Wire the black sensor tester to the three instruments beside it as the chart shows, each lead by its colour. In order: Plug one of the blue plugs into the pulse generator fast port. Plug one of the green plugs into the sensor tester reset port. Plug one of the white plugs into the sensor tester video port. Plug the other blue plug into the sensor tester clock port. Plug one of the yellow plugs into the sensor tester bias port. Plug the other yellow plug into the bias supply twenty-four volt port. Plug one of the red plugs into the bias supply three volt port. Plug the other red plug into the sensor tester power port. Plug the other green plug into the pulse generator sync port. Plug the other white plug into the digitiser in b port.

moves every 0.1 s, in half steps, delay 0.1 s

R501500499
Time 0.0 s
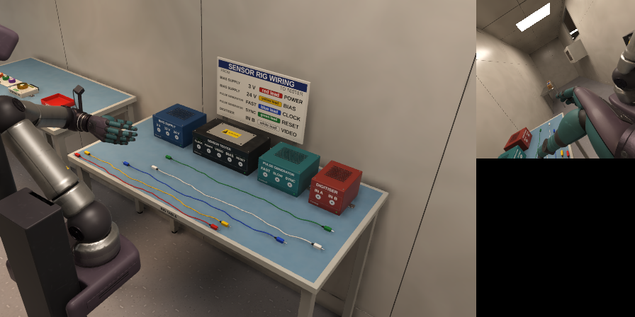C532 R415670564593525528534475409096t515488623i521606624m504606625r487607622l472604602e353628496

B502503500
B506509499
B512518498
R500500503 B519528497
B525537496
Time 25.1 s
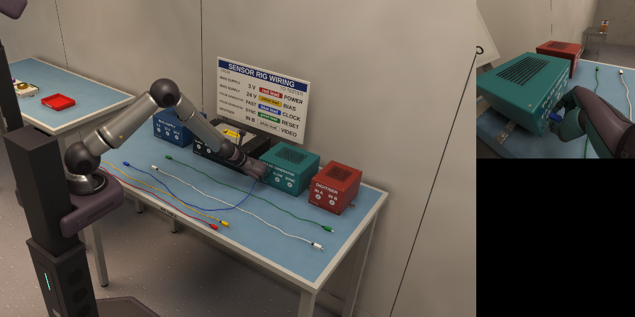C532 R530755626527581552588500453007t512534623i515566626m507545563r490543556l478542551e440648583

Rt501497501i500499500m500499505r500499502l501498502
Rt502496501m500500504r500497504l500499503
Rt502497501m500500504l500499502
Rm500500502r500499503l500500502
Rm500500502
Rm500500502l501500502
R497502494504502496500t501497500i500501499m500499503r500500502
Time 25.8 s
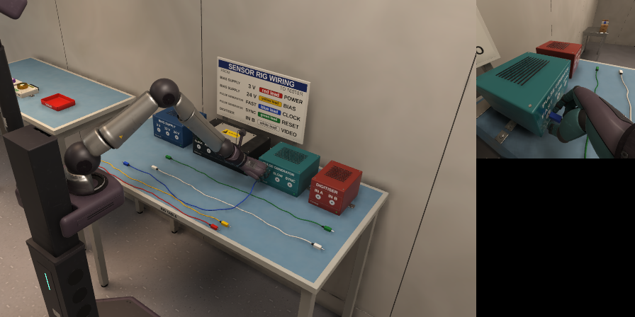C532 R530755626527581552588500453010t514530624i515566626m507544568r490540560l478541554e440648583

R496504490513504493500m500499504l500500502
R494506486521506487500i500501500r500500502
R494506486527506484500r500500502l500500502
R496506487528504483500m499500502r500500502
R494504489530504484500r500500502
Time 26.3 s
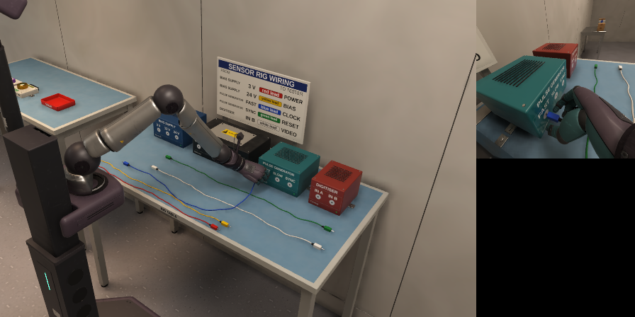C532 R530756624532576557587500451013t515527624i515567625m507543572r490540563l478540557e445651572

R496504490524504487500r500500502l500499501
hold
hold
R497498500l501500501
Rl501500501
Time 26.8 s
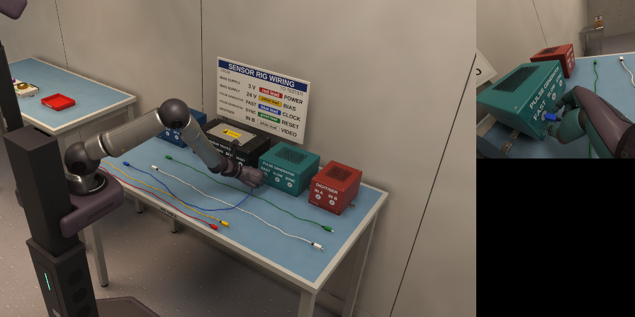C532 R530757623541562567585500448013t515527624i515567626m506543574r490540566l478540559e450656562

hold
Rt500503501i500494500
hold
Rt500504501i500494500
Rt500505500i500494500
Rt500506500i500494500
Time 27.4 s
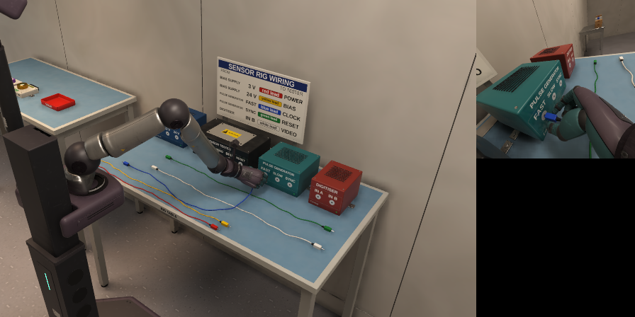C532 R530757623541562567585500448007t515531625i515561626m506543574r490540566l479540559e450656561

Rt500506500i501494500
Rt500502499i500497499
Rt502515495i503484494m500500499r500500499l500500499
Rt504528487i506471485m501500497r500500497l500500497
Rt505537481i508464479
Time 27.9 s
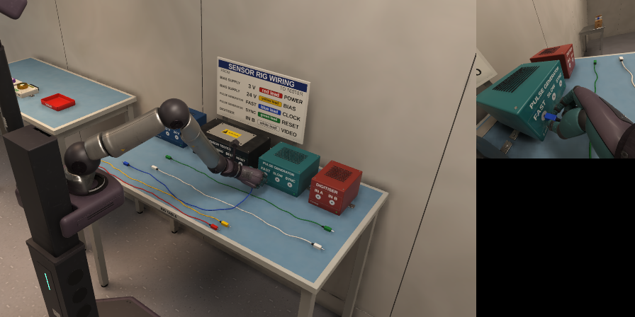C532 R530757623541562567585500448001t515534625i516558626m506543573r490540566l479540559e450656561

R497498503m500500497r500500497
R497498506i508464479m500500497r500500497l501501498
R499498510m500500497l501501498
R500498514m500500497r500500497l501501498
R500498517m500500497r500500497l500500498
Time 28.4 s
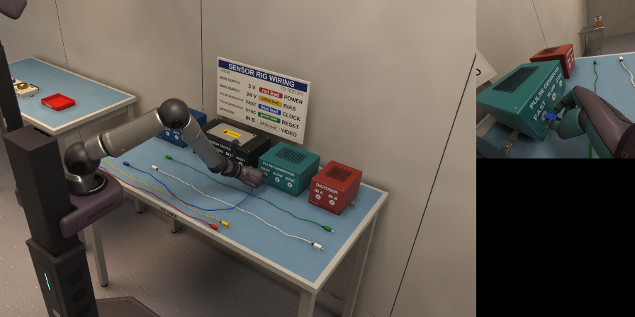C532 R530757623541562567585500448000t515536624i516557626m507543569r490540561l479540555e450656562

R502498521
R503496523m500500497r500501497l500500498
R506496525
R504496527
Rm500501498r500501499l500501499
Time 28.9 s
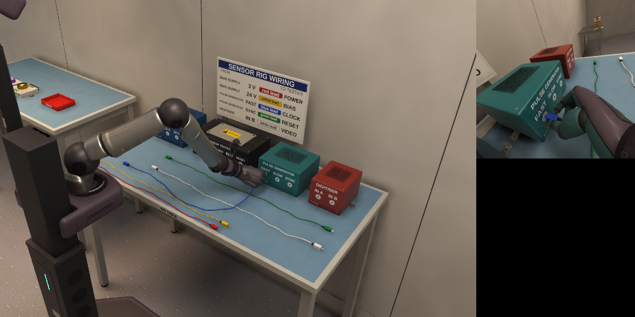C532 R530757623542562566585500447000t512536624i516557626m507544565r490541557l479541552e450657563

hold
hold
Rr499501499
R500498528
hold
R499498530
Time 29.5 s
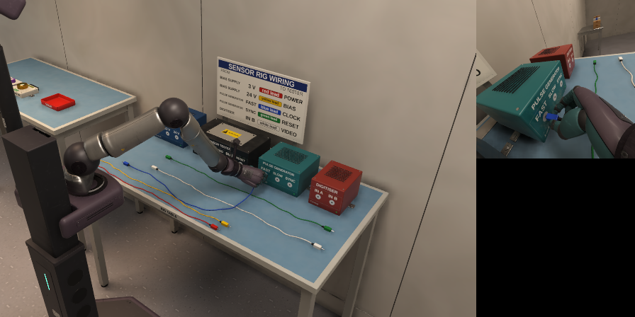C532 R530756624542562566585500447000t512537623i516558626m507545563r490542556l478542551e450656564

hold
hold
R497498517
R497498509
R497498503
R497498497
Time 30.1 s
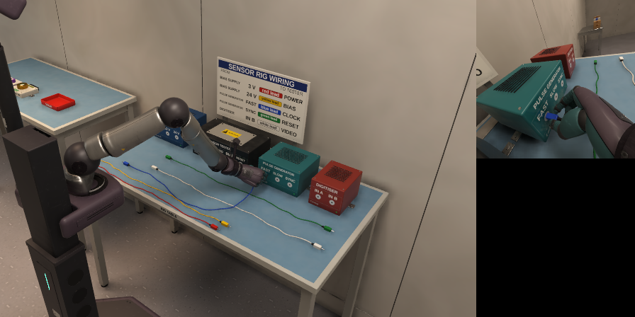C532 R531756625542562566585500447000t513537623i516558626m507545563r490542556l478542551e450657564

R497498497
hold
hold
Rt504527488i506471486r500501500
R497498503t501510497i502490497r500501500
Rt500499500i500501500r500499500
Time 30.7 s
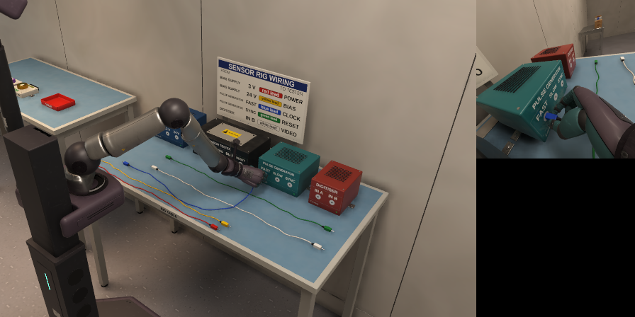C532 R531757624541562567585500448000t514536624i516558626m507545563r490543556l478542551e450657563

R497494500t500497500i500503500r500499500
R487478490500496500500t500495500i499504500
R472458480501492499500t501491500i499508499m500500502r500500503l500499501
R445444482501482499500t501493500i499508499m500499507r500499504l501497503
R422440494500470500500t501496500i500504499m500499505r500499507l501498505
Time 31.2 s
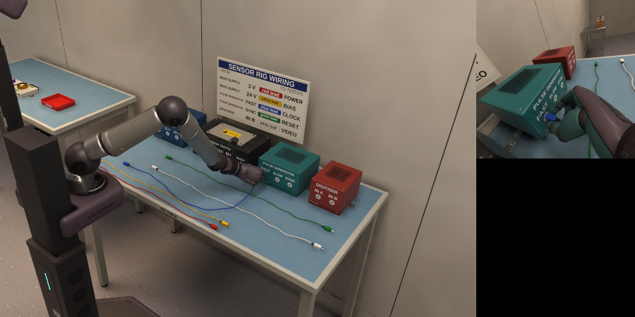C532 R528752623539562568587500450011t514529624i515565626m507545564r490542558l478541552e449654561

R410454512500460500500l500499503
R408472528500454500500i500498500m500499504r500500504l500500502
R410488540500452500500l500500502
R413494546499452501500r500500502e501510442
R413496549497452500500m500500502
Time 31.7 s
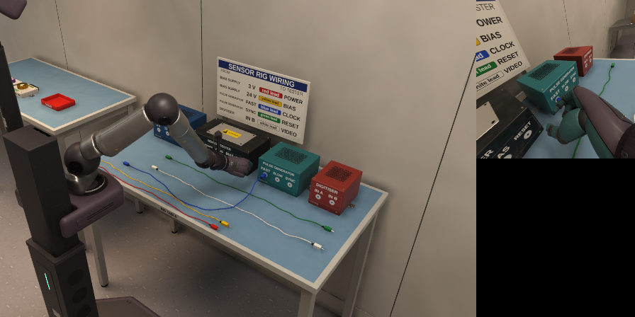C532 R510745626520562576597500475013t515526624i515567625m507543571r490541564l478539557e444646548

R413496549496452501500l501500502
R413496549494452500500m499501502r500500501
R416496549493454499500
R416496549493454499500
R414498550493454499500
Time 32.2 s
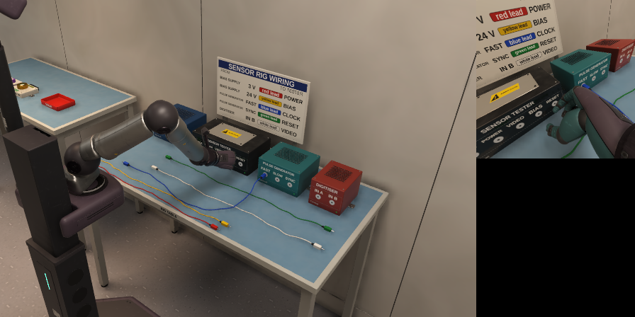C532 R491745637493565576599500510013t515526624i515567625m506543574r490541566l479539559e444648539

R414498550491452497500
R414496550490452496500
R414496550490454496500
R414496550490454496500
R413498552491454494500
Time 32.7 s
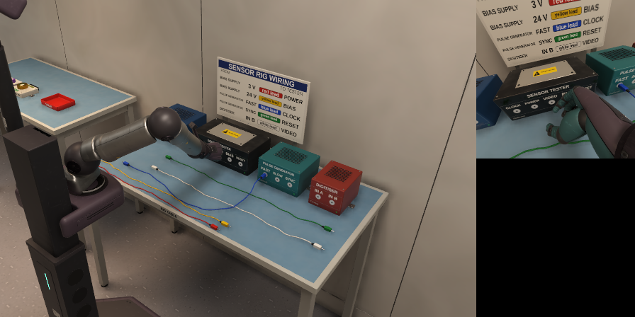C532 R470745649467571562588500547014t515526624i515567625m506543574r490541566l479539559e447653537

R413500552490454493500
R410504552491454492500
R408508553491454492500
R408516553491456492500
R411522553493458490500
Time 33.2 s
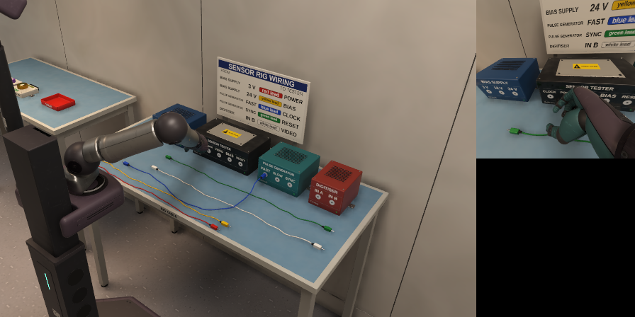C532 R450746660453577543567500574014t515526624i515567625m506543574r490541566l479539559e451659542

R417532547494464492500
R430540540497470494500
R448542527497480497500
R463540517499488499500
R480526509
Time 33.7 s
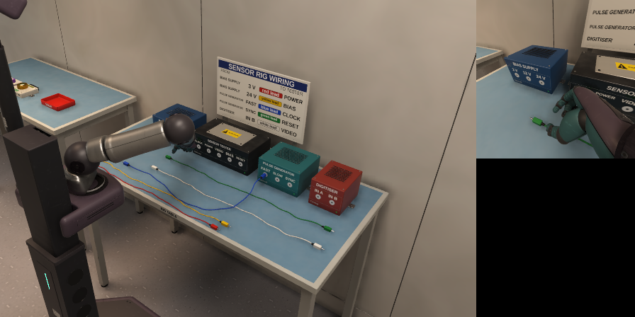C532 R436753668448581529549500587014t515526624i515567625m506543574r490541566l479539559e455666554

hold
hold
hold
R482510507500498500500
R468524516500496500500
R459538522500494500500
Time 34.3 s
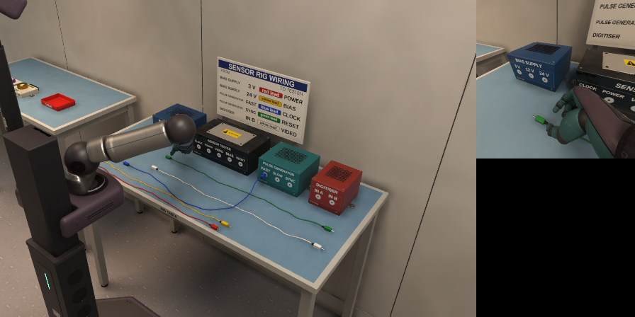C532 R433757670448581527547500588014t515526624i515567625m506543574r490541566l479539559e456668557

R463544520501494499500
R473540513
R484532507
R493520501
hold
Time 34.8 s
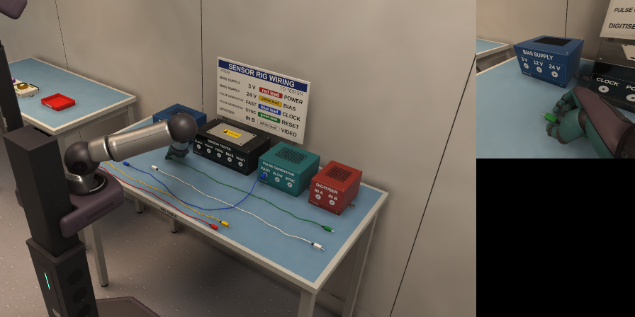C532 R426765674447581526544500590014t515526624i515567625m506543574r490541566l479539559e456671566

hold
hold
Rt500504500i500496500
hold
Ri500496500
Rt499504500i500495500
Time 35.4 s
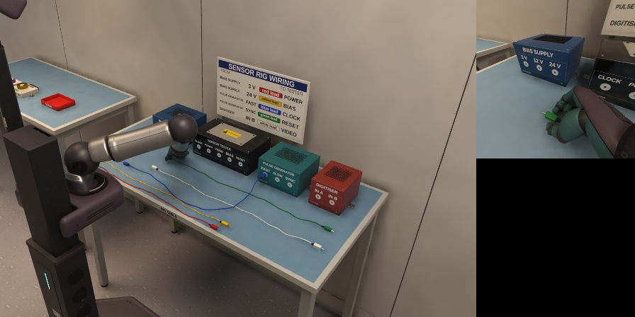C532 R426767674447581526544500590010t516529624i515564625m506543574r490541566l479539559e456672566

hold
Rt499503500i500495500
Rt499504500i500495500
Rt499504500i500495500
Rt500503499i501497499
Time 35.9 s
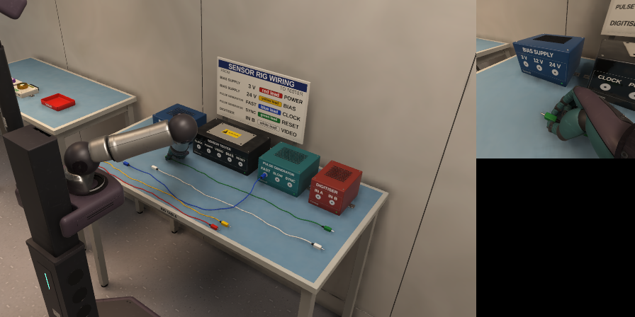C532 R426767674447581526544500590004t516532624i516559626m506543574r490541566l479539559e456672566

Rt500509497i501491496m500500498r500500498l500500499
Rt501514495i503486494m501500497r500500497l500500497
Rt500509497i501492497l501500497
R499488499t500507498i501494498m500500497r500500497
R500468497500502500500t500506498m500500497r500500497l501501498
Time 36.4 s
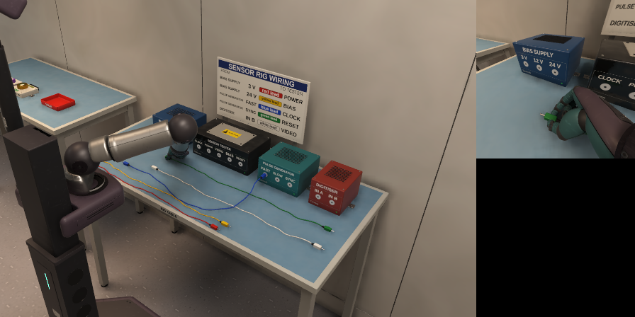C532 R426767674447581526544500590001t516534624i516557625m507544572r490540564l479539557e456672566

R508444491500510500500m500500497l500500498
R518426481500522500500m500500497r500500497l500500498
R529424473500532500500m500500497l500500498
R538436467500540500500
R541454464499544501500t501507498m500500497r500501498l500501498
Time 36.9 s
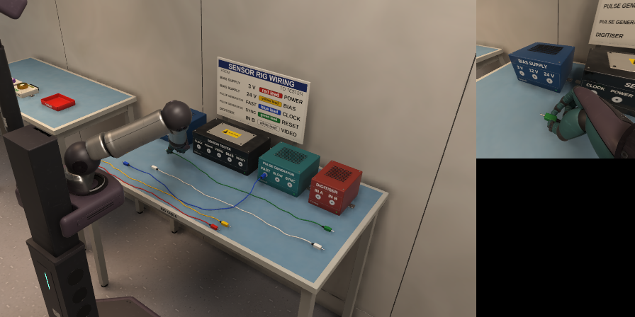C532 R429756672450581531553500585002t515533624i516557625m507544567r490540560l479539554e450657565

R544470461500546500500
R546478461500546500500e424418537
R549484459500548500500i501493498m500501499r500501499l500501499e427432537
R552484459500548500500i501494498m500501499e434444533
R555488456499548499500r499501499
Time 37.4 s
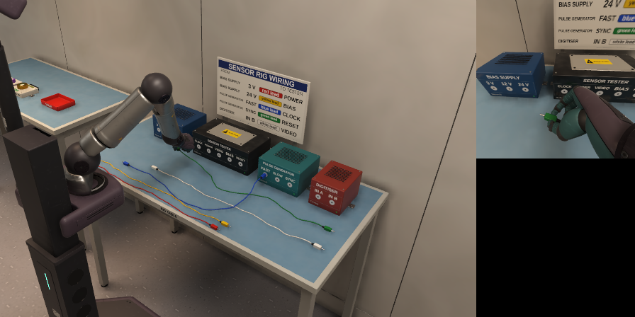C532 R438749665461581545576500565002t515534624i516557625m507544565r490541558l479540552e435637571

R558490453499546499500
R560492450499546499500t502508498i501492497
R563494450500546500500t502506498i501494498m500500499r500501499
R566496447500546500500
R569498447500548500500t501508498i501492498
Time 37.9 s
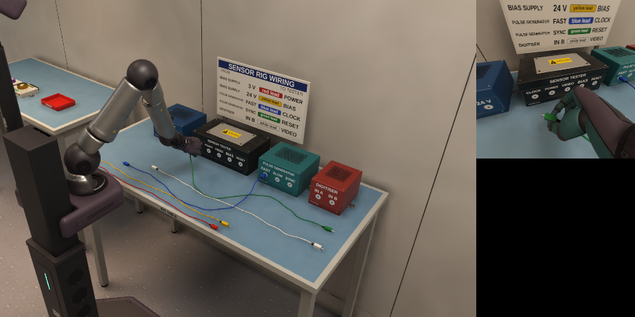C532 R453747655481581556595500531003t516534624i516557625m507545564r490542557l478541551e424629576

R570498446499548499500i501493498
R572498444499546499500t501507498i501494498
R575500444499546499500
R575502444500546500500t500508498i501492497
R576504446500548500500t500507498
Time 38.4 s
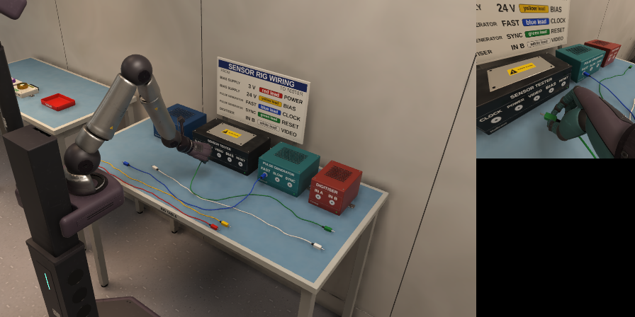C532 R469747643502581559600500497002t516534624i516558625m507545563r490543556l478541551e420627580

R575504447500548500500t500506499i501493498
R575506450499548499500
R575512458499546499500t501508498i501492498
R572520470497544500500i501493498
R566530492497538500500t501509497i501491497
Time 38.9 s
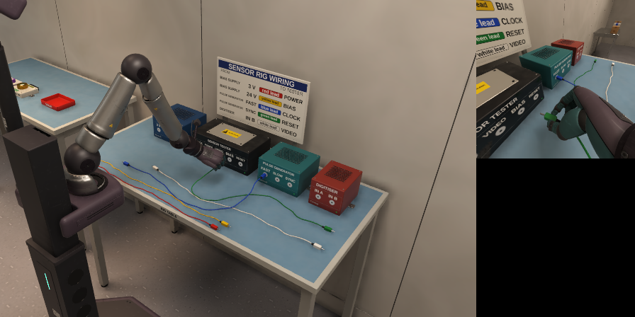C532 R485748633520581555594500465003t516534624i516558625m507545563r490543556l478541551e418629588

R554536519499528501500t501511497i502489496
R543536539499518501500t501509497i502491496
R533526544t500507498i501493497l500501500
R523514531t501506498i501494498
R511504517499502499500
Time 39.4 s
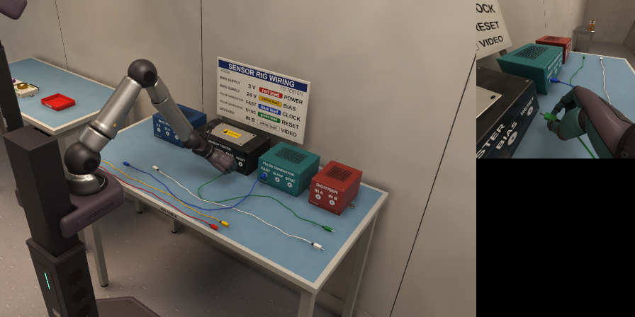C532 R499755636531582548583501444002t516534624i516558625m507545563r490543556l478542551e420639601

Rl501500500
Ri501493498m500500501
hold
hold
R503500503499494501500
R507500507499490501500
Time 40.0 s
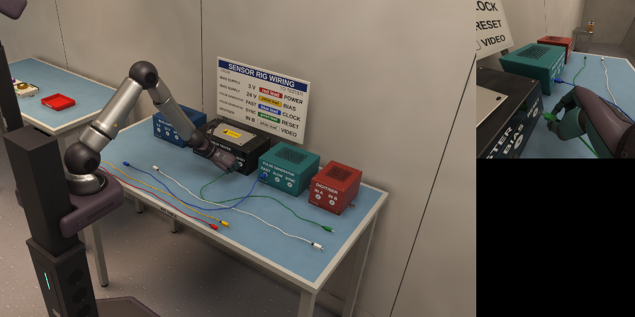C532 R501756638532582547583500444002t516534624i516558625m507545564r490543556l478542551e420641603

R509500508499490501500
R509498508
R507498507
R507498507
hold
